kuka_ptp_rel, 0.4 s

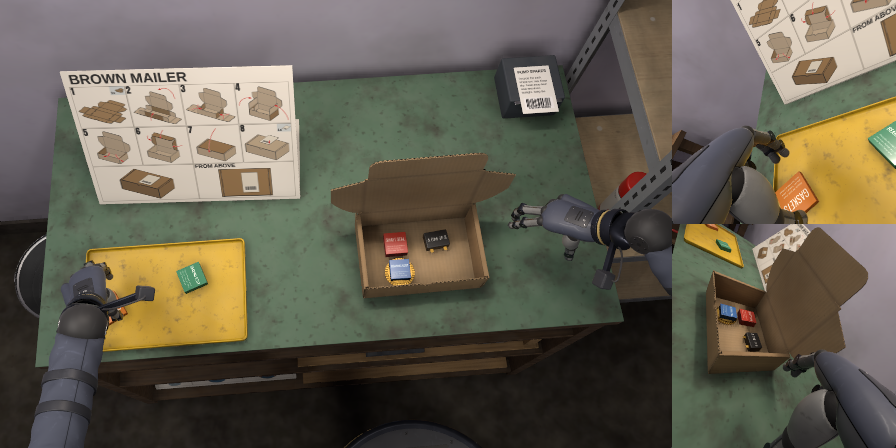R joints 37 54 -34 108 76 -66 -16, 524 -221 123, 6 7 -100, 63 77 9, 96, tips 15 -12 123, 24 105 124, 7 106 125, -10 40 66, -21 39 60. L joints 97 90 -114 92 68 -40 36, 487 588 88, 0 -1 -100, -93 -37 0, 65, tips 15 -7 124, 24 -87 126, 7 -87 125, -10 -40 66, -22 -39 60. Torso joints 681. Base. Camera 145 201 1266, 36 -3 -93, -8 -100 0

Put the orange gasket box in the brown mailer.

R: PTP_REL {A1 -0.06, A2 0.08, A3 0.04, A4 0.12, A5 0.01, A6 0.03, A7 0.05}
R: GRIP(95.6)
L: PTP_REL {A1 -2.58, A2 -1.13, A3 -0.93, A4 -4.04, A5 -2.20, A6 2.28, A7 6.11}
L: GRIP(65.6)
